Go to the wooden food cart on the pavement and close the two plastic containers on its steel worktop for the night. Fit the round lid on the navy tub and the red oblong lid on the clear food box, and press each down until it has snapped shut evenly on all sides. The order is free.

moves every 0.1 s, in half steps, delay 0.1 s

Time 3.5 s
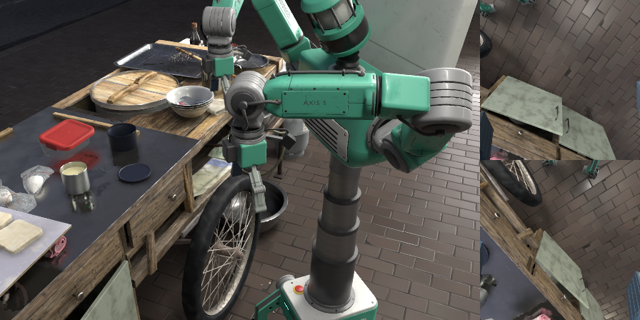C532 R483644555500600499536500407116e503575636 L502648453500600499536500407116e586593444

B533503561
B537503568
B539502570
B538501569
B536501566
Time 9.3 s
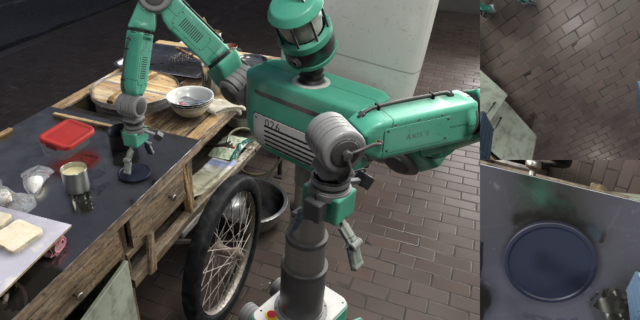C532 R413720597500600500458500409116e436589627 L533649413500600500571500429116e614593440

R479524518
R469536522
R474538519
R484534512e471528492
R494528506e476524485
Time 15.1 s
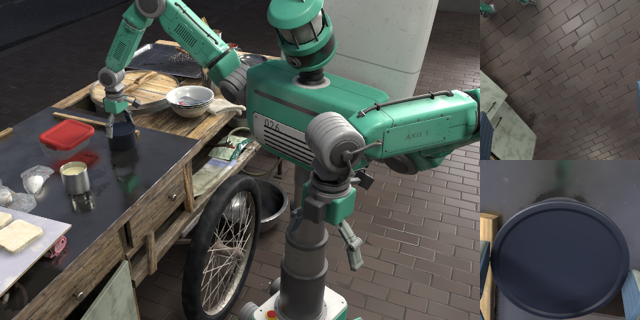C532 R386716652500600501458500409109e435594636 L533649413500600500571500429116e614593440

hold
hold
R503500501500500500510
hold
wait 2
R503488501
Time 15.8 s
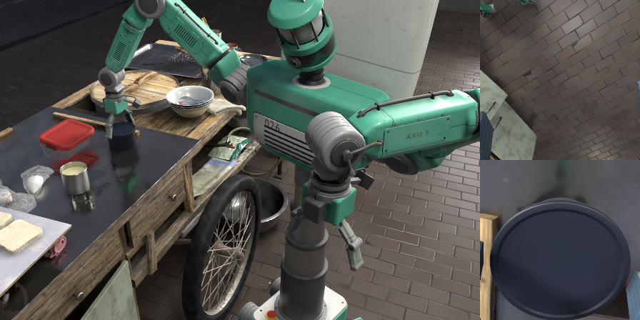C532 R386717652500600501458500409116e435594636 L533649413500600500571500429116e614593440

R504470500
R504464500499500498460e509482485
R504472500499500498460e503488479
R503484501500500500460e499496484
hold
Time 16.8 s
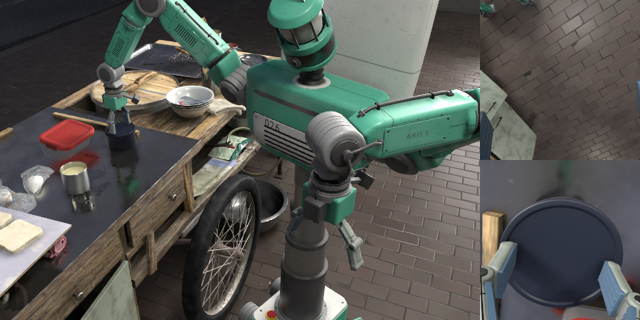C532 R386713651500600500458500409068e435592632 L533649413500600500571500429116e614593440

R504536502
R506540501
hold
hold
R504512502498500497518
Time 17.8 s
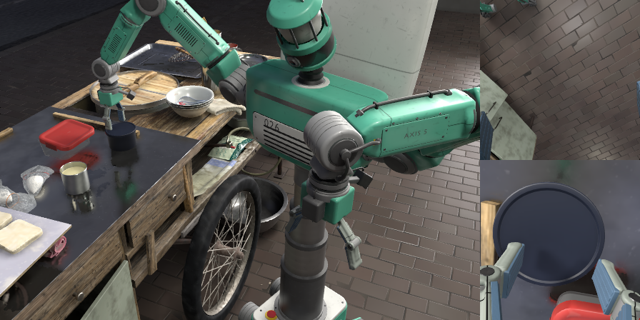C532 R382706649500600500458500409076e436589629 L533649414500600500571500429116e614593440

R425486453
R426490455498502501500
R436490460
R451490467
R474492481
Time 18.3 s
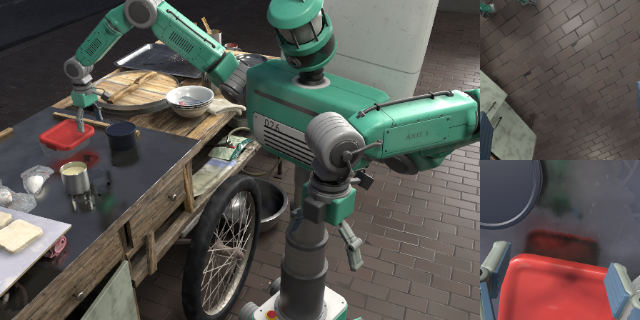C532 R361703636501600500457500410085e427598619 L533649413500600500571500429116e614593440

hold
hold
hold
R503496501
hold
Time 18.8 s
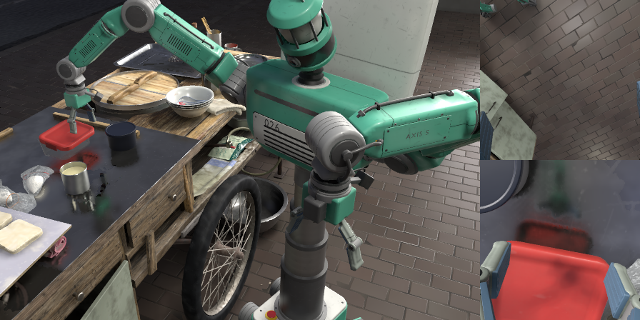C532 R359702635500600500457500410085e427598619 L533649413500600500571500429116e614593440

R502510499
R502534499
R500550500
R501550502
R501540502
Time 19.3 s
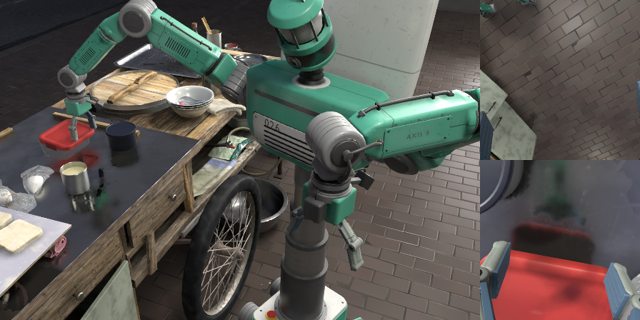C532 R358711634500600500457500410085e424602619 L533649413500600500571500429116e614593440

R501532502
R498520501
R493506504
R488498508
R487498509
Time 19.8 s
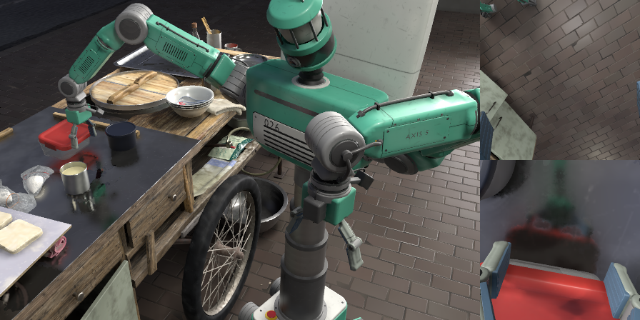C532 R357718635500600500457500410085e420608620 L533649413500600500571500429116e614593440

R487496509
R487496509
R492484505
R500466500
R498454501501500502500
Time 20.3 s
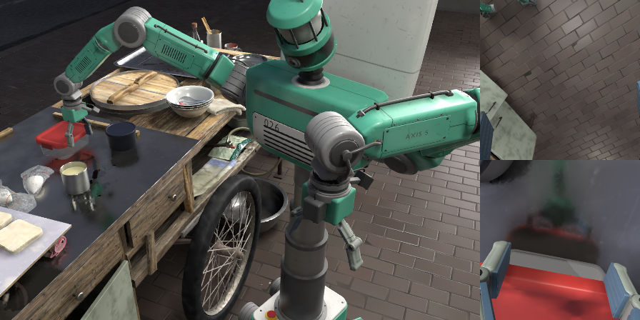C532 R353715637500600500457500410085e420609621 L533649413500600500571500429116e614593440

R488452508
R477460512
R469472515
R475484513
R490492506
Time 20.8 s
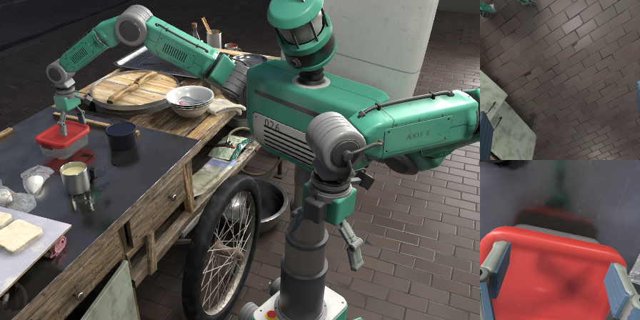C532 R347707640500600500457500410085e420610622 L533649413500600500571500429116e614593440

hold
hold
hold
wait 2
R504494500
hold
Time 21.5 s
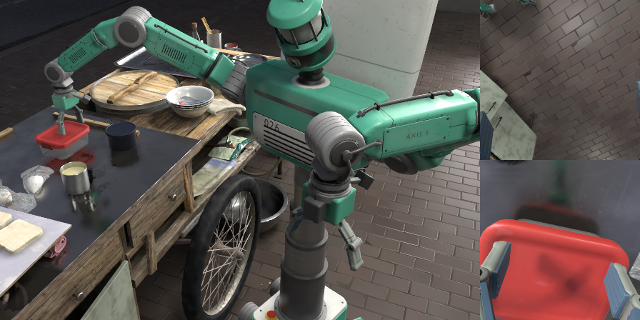C532 R346706640500600500457500410085e419611622 L533649413500600500571500429116e614593440

hold
hold
R483504511
R462512522
R452518526
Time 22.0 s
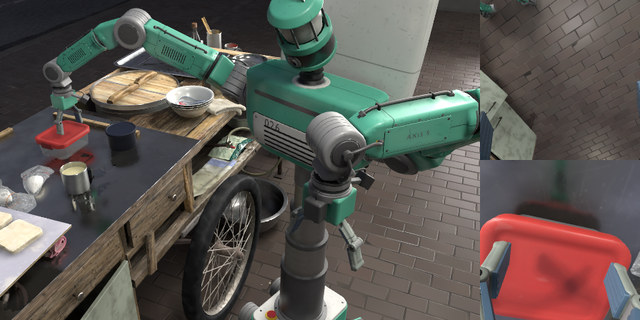C532 R342708642500600500457500410085e417616624 L533649413500600500571500429116e614593440

R454518525
R471518518
R489516509
R498514501
R503516498
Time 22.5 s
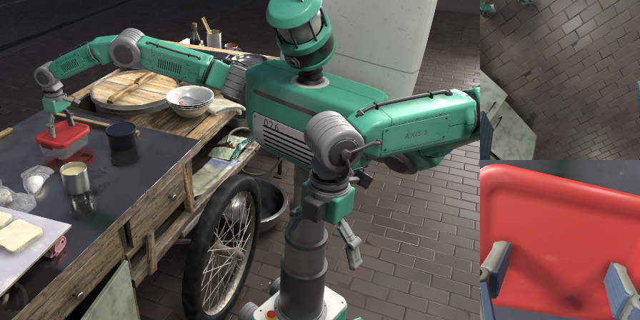C532 R334713646500600500457500410085e412629626 L533649414500600500571500429116e614593440

R504516500
R504524500
R506534501
R506540501
hold
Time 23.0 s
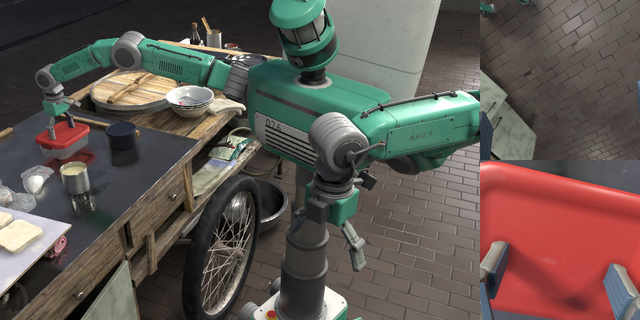C532 R334715646499600502457501410089e411632626 L534649413500600500571500429116e614593440

hold
R507540503
hold
R507534503496500498524
R507512503
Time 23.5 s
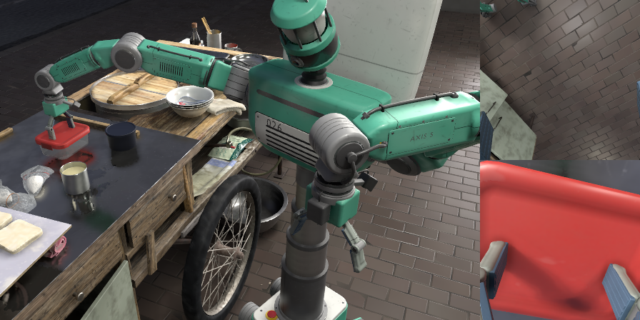C532 R334715646499600503457502410089e411633625 L534649413500600500571500429116e614593440

R507484503
R509454499
R518424491
R540416481498500501500
R559420474
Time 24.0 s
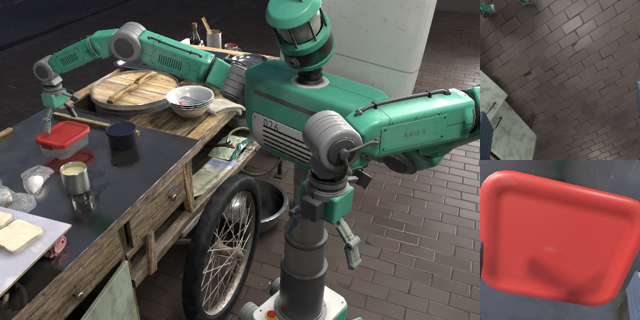C532 R338703644500600500457500410116e416618625 L532649414500600500571500429116e614593440

R567424471
R567428471
R557440478
R541456483
R522476490
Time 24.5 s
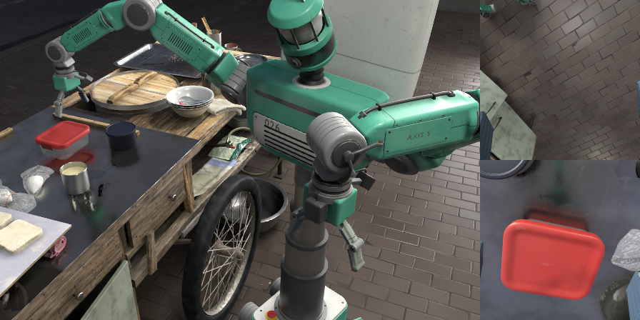C532 R353686637499600500457500410116e429596620 L533649413500600500571500429116e614593440

hold
R503498501
hold
hold
hold
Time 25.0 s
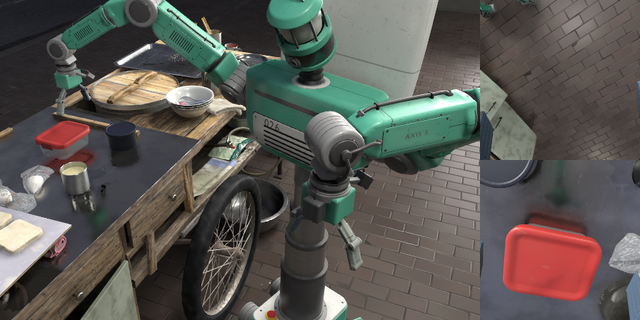C532 R354686637500600500457500410116e429595620 L533649413500600500571500429116e614593440

hold
hold
hold
hold
hold
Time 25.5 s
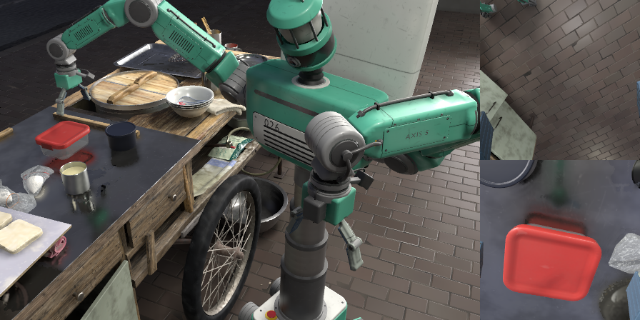C532 R354686637500600500457500410116e429595620 L533649413500600500571500429116e614593440

hold
hold
hold
hold
hold
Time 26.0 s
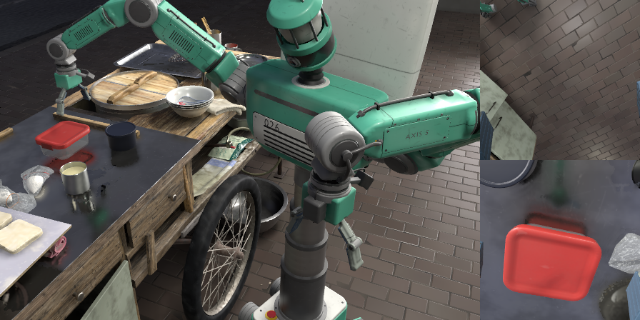C532 R354686637500600500457500410116e429595620 L533649413500600500571500429116e614593440

done
